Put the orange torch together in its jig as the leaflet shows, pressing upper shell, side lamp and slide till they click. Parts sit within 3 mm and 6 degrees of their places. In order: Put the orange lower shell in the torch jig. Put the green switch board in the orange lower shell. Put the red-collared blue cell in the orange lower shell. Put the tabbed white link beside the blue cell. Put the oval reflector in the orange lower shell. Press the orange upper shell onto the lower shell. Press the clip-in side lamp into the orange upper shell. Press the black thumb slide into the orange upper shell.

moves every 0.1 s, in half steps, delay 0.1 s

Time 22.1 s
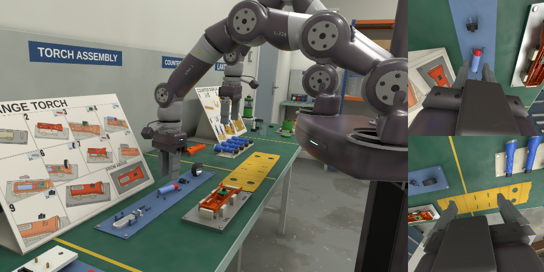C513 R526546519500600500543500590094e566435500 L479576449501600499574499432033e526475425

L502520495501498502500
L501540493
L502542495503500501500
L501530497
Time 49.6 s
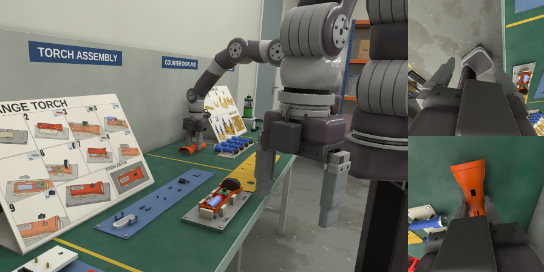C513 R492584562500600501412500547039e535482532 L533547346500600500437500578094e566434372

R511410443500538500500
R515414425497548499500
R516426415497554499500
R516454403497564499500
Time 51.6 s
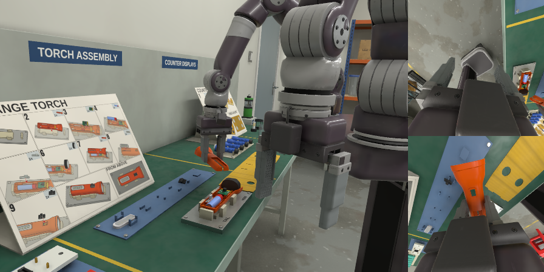C513 R511567456500600501598500521039e544451469 L533547345500600500437500578094e566435372

R520506385497574502500
R521508387497574502500
R521508396498570501500
R517516424497552499500
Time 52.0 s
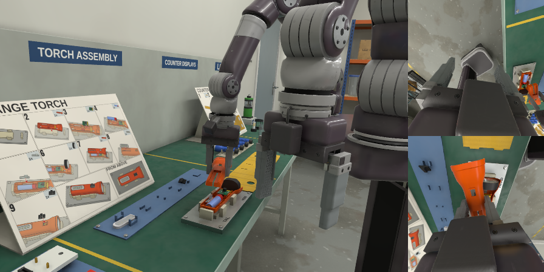C513 R514569435499600501597501475039e546453458 L533547345500600500437500578094e566435372

R510522457497530499500
R505516481
R502504496498504501500
R503498501
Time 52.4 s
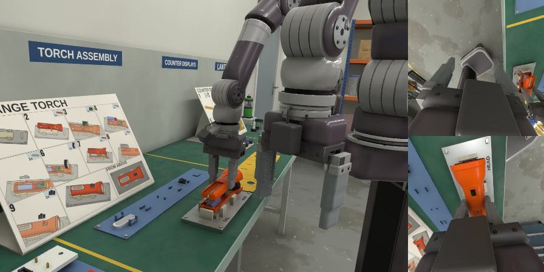C513 R516572426500600500590500457040e547458451 L533547345500600500437500578094e566435372

hold
hold
R501500502
R501506502
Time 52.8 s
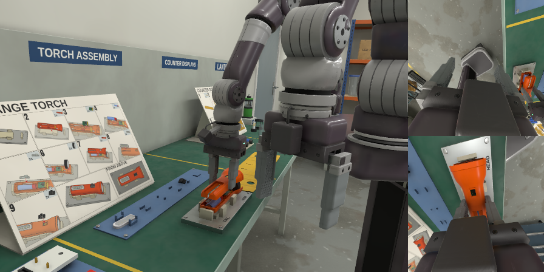C513 R516572426500600500590500456041e547458451 L533547345500600500437500578094e566435372

R502516503500498500500
R502522503
R502520503498500501490
R501516502
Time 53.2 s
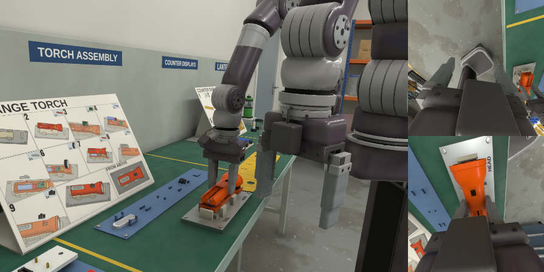C513 R516576427500600500590500457042e546460450 L533547345500600500437500578094e566435372

R501514502
R501512502
R501518502
R501520502
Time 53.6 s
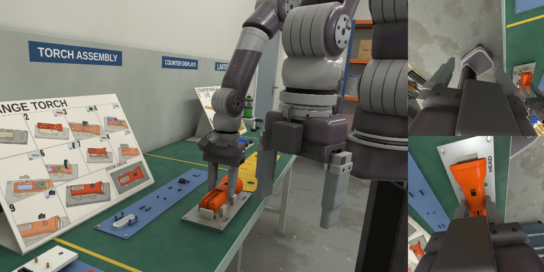C513 R516578426499600499590500457042e545461450 L534547345500600500437500578094e566435372

R501520502
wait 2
R501510502
R501504502 L495500503500500500460
R501500502 L477506516500498500460
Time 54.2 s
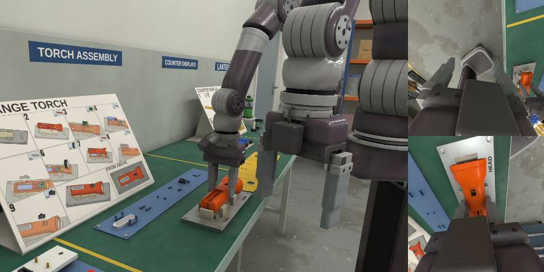C513 R516578427500600499590500457042e545462450 L534547345500600500437500578089e566435372

R501500502500498500500 L455514530500494500462
L432524543500490500500
R501500502500500500514 L418530551500488500500
L414534556500488500500
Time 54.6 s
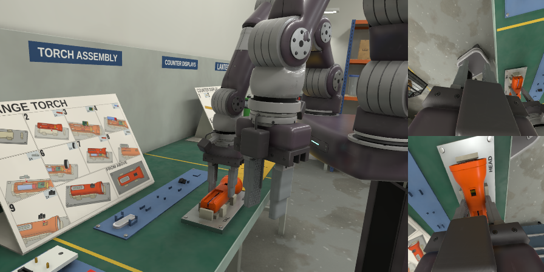C513 R516578426500600500591500458042e545461450 L522551352501600500433500574035e560437372

R502494503 L412534557501486502500
R504470507 L412534557501486502500
R505446518500496500500 L412532557501488502500
R512444553500484500500 L412532557499488503500
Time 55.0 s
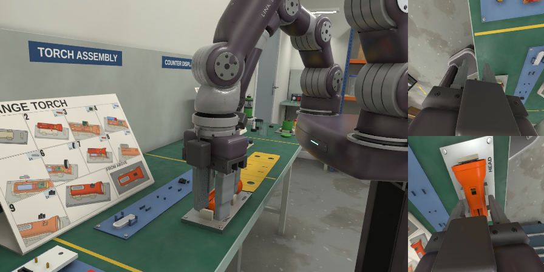C513 R516574427499600500591500458056e546460451 L503559363501600500427501568035e545445376

R518458589500470500538 L411532558499486503500
R522468607502462499500 L411534558501486502500
R522472612502462499500 L411534558501488502500
R518474614502462499500 L410534556501488502500
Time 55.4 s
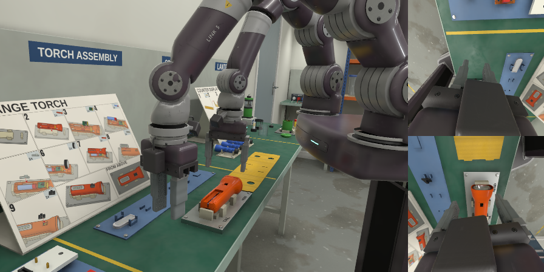C513 R519565445499600499598500478094e550449462 L484566375502600500420501561035e532456382

R514472614502462499500 L410534556500488504500
R511472613502462499500 L412534555500488504500
R509474612503462501500 L417534552501488502500
R508474615504462500500 L436534541501490502500
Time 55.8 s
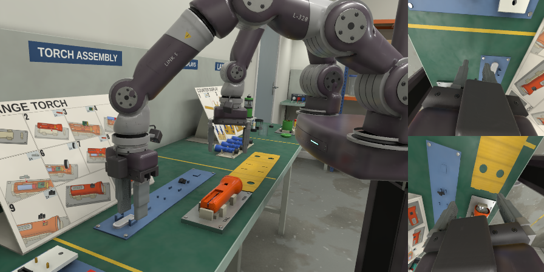C513 R522560469499600498600501506094e554442476 L465573387501600500415501553035e521471388

R510474614503462498500 L460532527501494502500
R514474614503464498500 L482518513
R517476615503466501500 L495504503
R521476614503466501500
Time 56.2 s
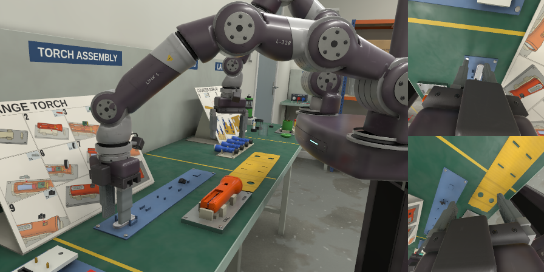C513 R523554493500600499595501532094e559438489 L458578392501600500413501550035e515483392

R525474612504464500500
R532474609503464498500
R538474607503464498500
R542474607504464500500
